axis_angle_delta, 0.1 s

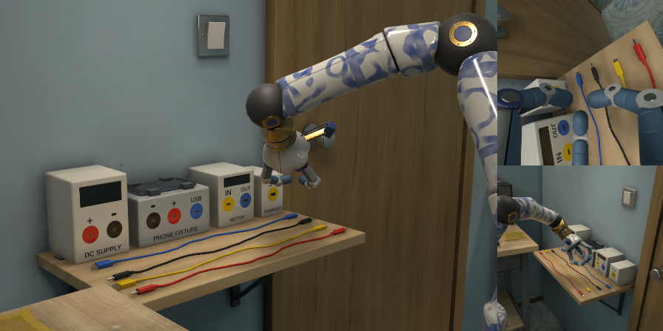R 580 -69 116, 35 -68 -65, -30 57 -76, 19, tips 0 -18 133, 15 9 132, -15 9 132. Base. Camera -285 869 398, 72 -67 -20, -68 -73 0

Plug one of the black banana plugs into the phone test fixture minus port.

position: 0.8 -1.1 -1.2; rotation: 0.48 0.17 -0.86 5.5; gripper: 1.9; thumb: 0.0 0.0 0.0; index: 0.0 0.0 0.0; middle: 0.0 0.0 0.0
